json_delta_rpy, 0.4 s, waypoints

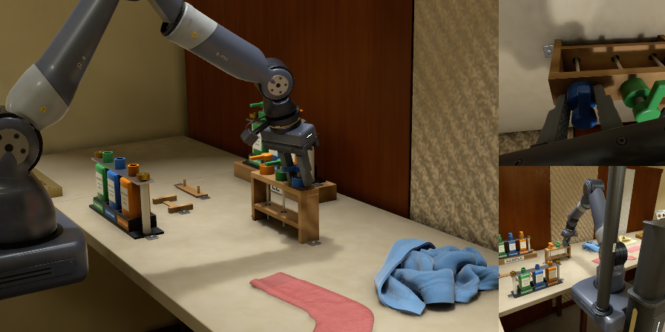R 623 -70 130, 31 9 -95, -28 96 0, 31. Base. Camera -243 -1394 549, 48 85 -24, 87 -50 -3

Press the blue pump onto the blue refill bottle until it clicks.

{"arm": {"position": {"x": 0.0, "y": 0.0, "z": 60.0}, "rotation": {"roll": 0.0, "pitch": -0.2, "yaw": 0.0}, "grip": 0.00}, "base": {"forward": 0.1, "left": -0.1, "turn_left": 0.0}}
